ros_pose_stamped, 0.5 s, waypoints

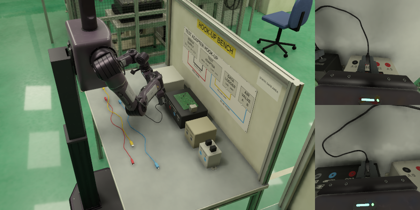R 448 88 59, 21 0 -98, -1 100 0, 11. L 433 266 95, 20 0 -98, 0 100 0, 11. Base. Camera -128 -1338 1237, 29 74 -61, 93 -36 0
right_pose: {position: {x: 0.4479, y: 0.0883, z: 0.0586}, orientation: {x: -0.003, y: 0.994, z: 0.001, w: 0.107}}
right_gripper: {position: 0.0107}
left_pose: {position: {x: 0.4326, y: 0.2655, z: 0.0950}, orientation: {x: -0.001, y: 0.995, z: 0.001, w: 0.102}}
left_gripper: {position: 0.0107}
base: {forward: 0.0000, left: 0.0000, turn_left: 0.000}

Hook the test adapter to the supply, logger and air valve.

right_pose: {position: {x: 0.4669, y: 0.0875, z: 0.0586}, orientation: {x: 0.002, y: 0.994, z: 0.001, w: 0.108}}
right_gripper: {position: 0.0000}
left_pose: {position: {x: 0.4325, y: 0.2658, z: 0.0950}, orientation: {x: -0.001, y: 0.995, z: 0.001, w: 0.102}}
left_gripper: {position: 0.0005}
base: {forward: -0.0002, left: 0.0001, turn_left: 0.000}
